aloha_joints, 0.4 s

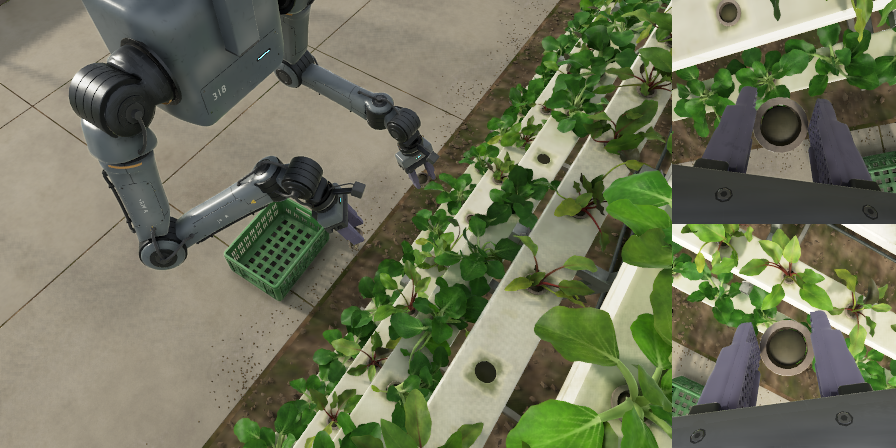R joints 4 18 -52 128 41 -86 157, 396 -39 1185, 49 22 -84, 58 -81 13, 40. L joints -19 6 4 109 -6 -67 158, 406 303 1012, 39 8 -92, -42 -87 -25, 41. Torso joints 717. Base. Camera 684 -482 2096, -32 40 -86, 81 58 -3
[-0.323, 0.100, 0.065, 1.903, -0.109, -1.175, 2.753, 0.44, 0.069, 0.318, -0.904, 2.228, 0.715, -1.507, 2.744, 0.43, 0.717, 0.000, 0.000, 0.000]

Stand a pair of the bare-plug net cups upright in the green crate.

[-0.388, -0.085, 0.216, 1.897, -0.516, -1.104, 2.689, 0.39, -0.429, 0.004, -0.533, 2.166, 0.326, -1.215, 2.468, 0.39, 0.717, 0.000, 0.000, 0.000]
